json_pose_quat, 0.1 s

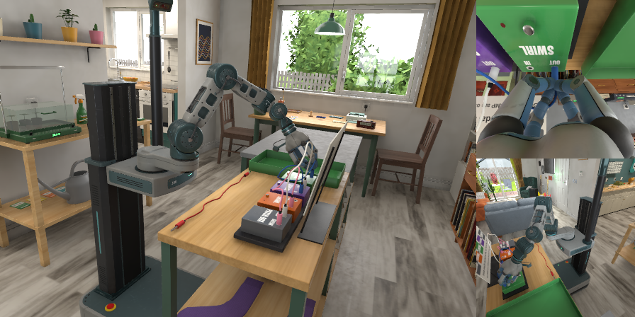R 649 279 117, 63 3 -78, 53 72 45, 7, tips 0 -11 158, 6 0 155, 0 15 160, -14 0 159. Base. Camera 899 -949 517, -41 86 -31, 89 45 6
{"arm": {"position": [0.649, 0.279, 0.117], "rotation": [0.304, 0.351, 0.875, 0.137], "gripper": 0.007, "thumb": [0.000, -0.011, 0.158], "index": [0.006, 0.000, 0.155], "middle": [0.000, 0.015, 0.160], "ring": [-0.014, 0.000, 0.159]}, "base": [0.000, 0.000, 0.000]}

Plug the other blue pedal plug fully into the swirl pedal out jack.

{"arm": {"position": [0.650, 0.277, 0.105], "rotation": [0.299, 0.350, 0.878, 0.130], "gripper": 0.000, "thumb": [0.000, -0.003, 0.156], "index": [0.016, 0.000, 0.160], "middle": [0.000, 0.010, 0.158], "ring": [-0.010, 0.000, 0.157]}}
